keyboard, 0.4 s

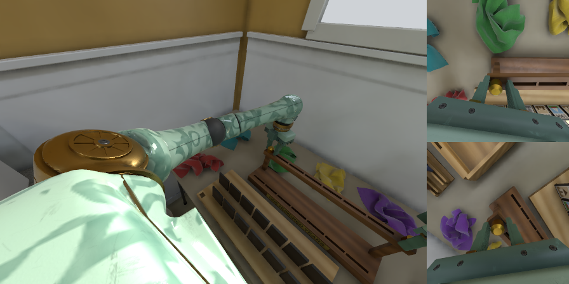R 531 467 106, 0 100 1, -97 0 -23, 35. L 260 468 456, 0 100 -1, 43 0 -90, 35. Base. Camera 1405, 0 68 73, 100 0 0

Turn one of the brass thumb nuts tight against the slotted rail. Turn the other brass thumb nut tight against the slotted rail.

R> d1 q46 L> a1 w1 q45
